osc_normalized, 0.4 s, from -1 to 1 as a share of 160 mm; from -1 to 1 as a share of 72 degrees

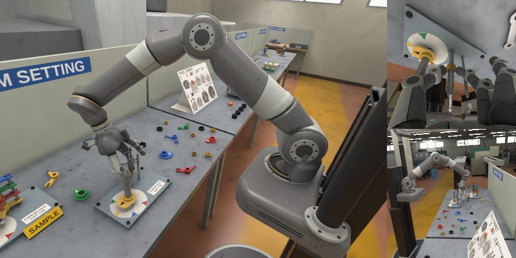R 536 235 953, -33 -23 -92, 57 -82 0, 20, tips 0 -24 175, 30 94 176, 0 20 178, -30 95 176. Base. Camera 36 608 1482, 47 -73 -50, -81 -58 9

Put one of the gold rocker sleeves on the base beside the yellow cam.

[0.002, 0.007, -0.311, -0.035, 0.056, 0.004, 0.93, 0.000, 0.000, 0.000, 0.000, 0.000, 0.000, 0.000, 0.000, 0.000, 0.000, 0.000, 0.000, 0.000, 0.000, 0.000]
